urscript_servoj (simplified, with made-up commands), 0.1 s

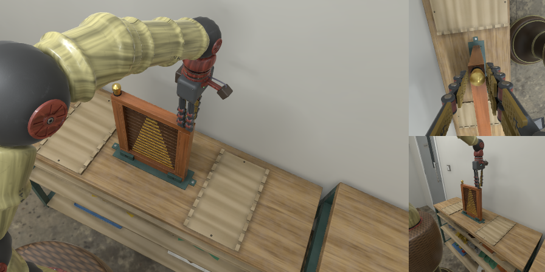R joints 9 6 25 88 0 61 -96, 583 -88 369, -1 0 -100, -100 7 1, 32. Torso joints 249. Base. Camera 72 -278 1103, 54 15 -83, 42 -90 12
servoj([0.1608, 0.1056, 0.4348, 1.5358, 0.0016, 1.0667, -1.6670])
rq_move(193)
set_torso([0.249])
set_base([0.000, 0.000, 0.0000])

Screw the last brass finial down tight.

servoj([0.1614, 0.1047, 0.4347, 1.5359, 0.0022, 1.0653, -2.0205])
rq_move(228)
